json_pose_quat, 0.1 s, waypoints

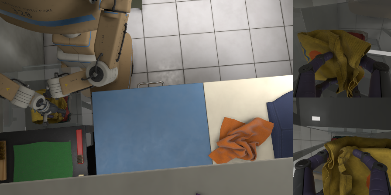R 446 -44 757, 22 9 -97, 17 -98 -5, 42, tips 0 -28 146, 0 30 147. L 349 -61 762, 8 -36 -93, -16 92 -37, 39, tips 0 28 146, 0 -27 147. Base. Camera 474 405 1972, -12 -1 -99, -7 100 0
{"right": {"position": [0.446, -0.044, 0.757], "rotation": [0.037, -0.989, -0.082, -0.117], "gripper": 0.042, "thumb": [0.000, -0.028, 0.146], "index": [0.000, 0.030, 0.147]}, "left": {"position": [0.349, -0.061, 0.762], "rotation": [0.026, -0.086, 0.978, -0.187], "gripper": 0.039, "thumb": [0.000, 0.028, 0.146], "index": [0.000, -0.027, 0.147]}, "base": [0.000, 0.000, 0.000]}

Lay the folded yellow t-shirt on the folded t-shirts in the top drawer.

{"right": {"position": [0.445, -0.035, 0.758], "rotation": [0.044, -0.989, -0.082, -0.116], "gripper": 0.061, "thumb": [0.000, -0.037, 0.146], "index": [0.000, 0.041, 0.146]}, "left": {"position": [0.346, -0.052, 0.764], "rotation": [0.024, -0.086, 0.981, -0.170], "gripper": 0.053, "thumb": [0.000, 0.036, 0.146], "index": [0.000, -0.035, 0.147]}, "base": [0.000, -0.001, 0.000]}
